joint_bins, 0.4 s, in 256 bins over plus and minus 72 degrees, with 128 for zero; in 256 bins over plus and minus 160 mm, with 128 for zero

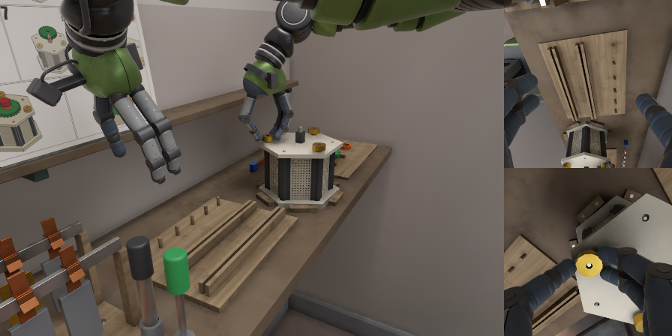R joints -29 11 76 22 -54 143, 508 49 141, -2 -3 -100, -53 -85 3, 22, tips 0 -20 145, 12 18 147, -12 19 146. L joints 36 4 94 35 -76 138, 474 402 202, -3 -21 -98, 99 -14 0, 99, tips 0 59 146, 12 -58 147, -12 -57 147. Torso joints 842. Base. Camera 102 666 351, 55 -75 -36, -81 -58 -3

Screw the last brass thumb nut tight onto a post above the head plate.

132 143 107 147 81 46 49 128 127 127 128 129 127 128 129 128 128 128 128 128 128 128 202 128 128 128 128 128 128 128 128 128 128 128 128 128
